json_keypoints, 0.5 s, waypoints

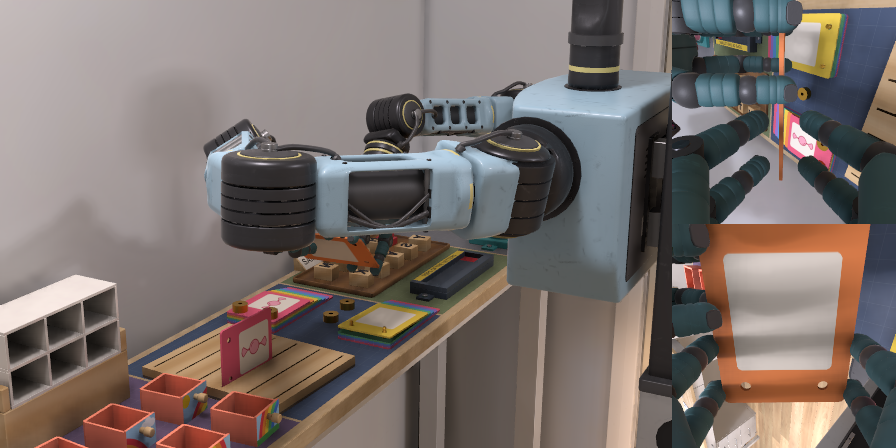R 375 29 980, -5 68 -73, 5 -73 -68, 84, tips 19 -50 131, 19 50 131, -19 50 132, -19 -50 132. L 434 72 1007, 6 -74 -67, -6 67 -74, 20, tips 19 18 131, 19 -18 131, -19 -18 131, -19 18 131. Base. Camera -336 1298 1455, 48 -83 -29, -87 -50 -1
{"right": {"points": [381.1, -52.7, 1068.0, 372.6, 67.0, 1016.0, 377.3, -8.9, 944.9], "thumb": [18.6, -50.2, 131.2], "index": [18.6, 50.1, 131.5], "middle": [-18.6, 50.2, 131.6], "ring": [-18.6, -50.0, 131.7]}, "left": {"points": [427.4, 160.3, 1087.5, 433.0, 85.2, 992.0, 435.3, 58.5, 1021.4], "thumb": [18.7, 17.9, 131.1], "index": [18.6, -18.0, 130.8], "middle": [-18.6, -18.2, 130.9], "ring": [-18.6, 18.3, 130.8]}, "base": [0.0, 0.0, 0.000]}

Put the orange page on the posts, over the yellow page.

{"right": {"points": [353.2, -72.8, 1076.2, 391.9, 18.8, 995.6, 361.7, -51.8, 950.2], "thumb": [18.6, -35.5, 131.5], "index": [18.6, 25.3, 130.6], "middle": [-18.6, 25.7, 131.5], "ring": [-18.6, -26.2, 131.5]}, "left": {"points": [472.4, 163.5, 1109.7, 443.4, 118.4, 1000.4, 432.6, 86.8, 1023.9], "index": [18.6, -18.3, 130.9], "middle": [-18.6, -18.4, 131.0], "ring": [-18.6, 18.4, 130.9]}}
